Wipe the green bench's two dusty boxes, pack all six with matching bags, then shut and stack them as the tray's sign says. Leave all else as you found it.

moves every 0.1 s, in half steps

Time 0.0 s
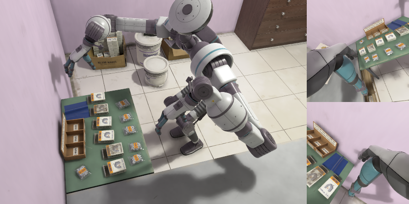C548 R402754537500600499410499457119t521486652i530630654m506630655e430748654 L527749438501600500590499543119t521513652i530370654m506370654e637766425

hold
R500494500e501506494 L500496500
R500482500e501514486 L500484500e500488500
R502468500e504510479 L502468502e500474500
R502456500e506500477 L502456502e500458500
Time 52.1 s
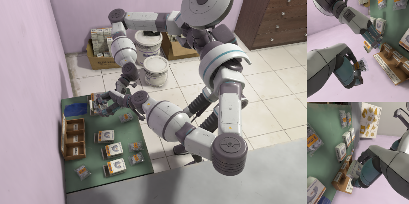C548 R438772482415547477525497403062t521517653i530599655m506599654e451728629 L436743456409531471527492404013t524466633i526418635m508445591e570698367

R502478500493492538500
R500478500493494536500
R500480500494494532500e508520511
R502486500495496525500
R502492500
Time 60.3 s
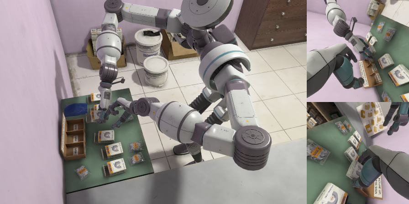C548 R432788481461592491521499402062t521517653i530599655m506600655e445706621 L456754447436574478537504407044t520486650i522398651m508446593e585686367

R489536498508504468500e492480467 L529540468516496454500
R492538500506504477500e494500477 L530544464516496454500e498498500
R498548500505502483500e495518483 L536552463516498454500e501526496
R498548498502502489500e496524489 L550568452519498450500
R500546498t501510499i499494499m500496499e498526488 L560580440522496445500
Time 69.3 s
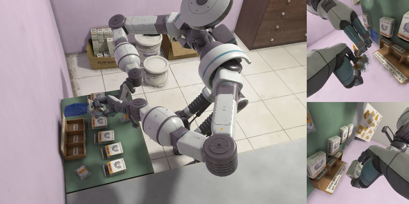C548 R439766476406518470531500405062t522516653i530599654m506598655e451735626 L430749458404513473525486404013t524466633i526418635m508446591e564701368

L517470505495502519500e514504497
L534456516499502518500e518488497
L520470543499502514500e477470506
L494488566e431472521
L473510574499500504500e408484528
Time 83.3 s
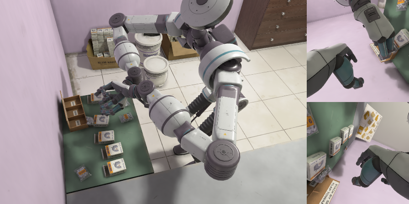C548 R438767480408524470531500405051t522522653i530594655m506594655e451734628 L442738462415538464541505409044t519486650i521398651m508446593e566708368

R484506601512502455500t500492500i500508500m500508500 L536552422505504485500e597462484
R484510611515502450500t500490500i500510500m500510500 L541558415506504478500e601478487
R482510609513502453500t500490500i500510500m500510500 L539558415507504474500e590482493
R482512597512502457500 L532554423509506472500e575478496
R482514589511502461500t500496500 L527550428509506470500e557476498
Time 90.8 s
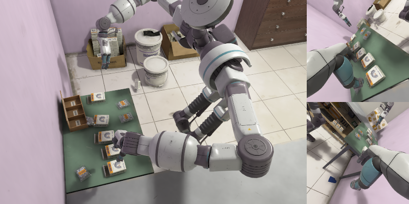C548 R422788598475596493527500404078t521509653i530607655m506607655e508706694 L464773415467594491526500403044t519486650i521398651m508446593e591697365

hold
hold
hold
hold
hold
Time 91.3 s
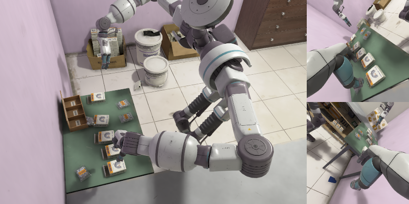C548 R422788598475596493527500404078t521509653i530607655m506607655e508706694 L464773415467594491526500403044t519486650i521398651m508446593e591697365

hold
hold
hold
hold
hold
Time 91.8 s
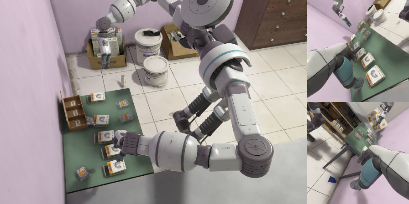C548 R422788598475596493527500404078t521509653i530607655m506607655e508706694 L464773415467594491526500403044t519486650i521398651m508446593e591697365

hold
hold
hold
hold
hold
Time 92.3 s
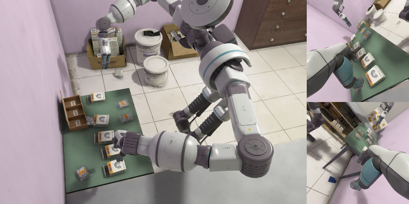C548 R422788598475596493527500404078t521509653i530607655m506607655e508706694 L464773415467594491526500403044t519486650i521398651m508446593e591697365

hold
hold
hold
hold
hold
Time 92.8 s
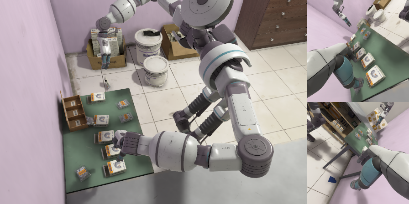C548 R422788598475596493527500404078t521509653i530607655m506607655e508706694 L464773415467594491526500403044t519486650i521398651m508446593e591697365

hold
hold
hold
hold
hold
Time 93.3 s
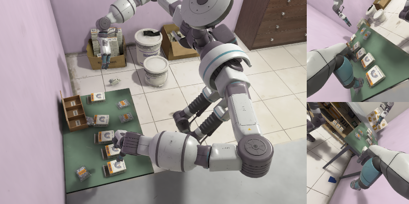C548 R422788598475596493527500404078t521509653i530607655m506607655e508706694 L464773415467594491526500403044t519486650i521398651m508446593e591697365

hold
hold
hold
hold
hold
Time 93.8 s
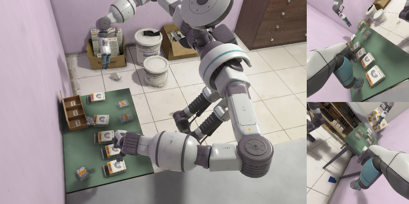C548 R422788598475596493527500404078t521509653i530607655m506607655e508706694 L464773415467594491526500403044t519486650i521398651m508446593e591697365

hold
hold
hold
hold
hold
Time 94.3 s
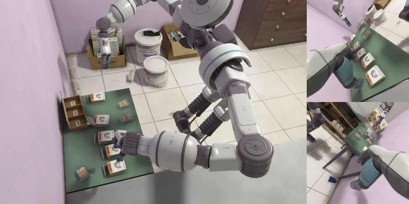C548 R422788598475596493527500404078t521509653i530607655m506607655e508706694 L464773415467594491526500403044t519486650i521398651m508446593e591697365

hold
hold
hold
hold
hold
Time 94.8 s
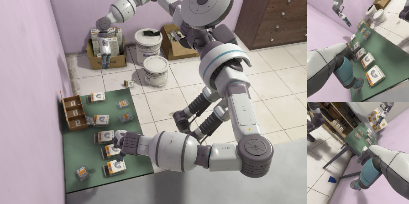C548 R422788598475596493527500404078t521509653i530607655m506607655e508706694 L464773415467594491526500403044t519486650i521398651m508446593e591697365

hold
hold
hold
hold
hold
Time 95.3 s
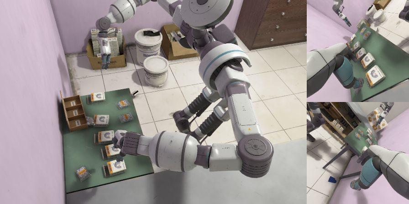C548 R422788598475596493527500404078t521509653i530607655m506607655e508706694 L464773415467594491526500403044t519486650i521398651m508446593e591697365

hold
hold
hold
hold
hold
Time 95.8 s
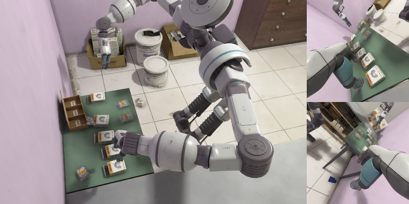C548 R422788598475596493527500404078t521509653i530607655m506607655e508706694 L464773415467594491526500403044t519486650i521398651m508446593e591697365

hold
hold
hold
R503500504507516503500
R508500509511532506500
